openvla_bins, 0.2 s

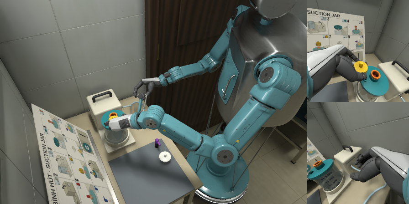R -73 -29 1118, -52 84 -14, -80 -43 42, 30, tips 15 24 124, 21 70 125, 4 70 126. L -167 80 909, -38 2 93, 87 -34 36, 26, tips 15 -17 124, 16 -72 125, 6 -44 63. Base. Camera 1687, 1 -71 -70

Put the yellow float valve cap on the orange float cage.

128 128 128 128 128 128 81 128 128 128 128 128 128 128 128 128 120 105 150 128 128 128 28 128 128 128 128 128 128 128 128 128 128 128 128
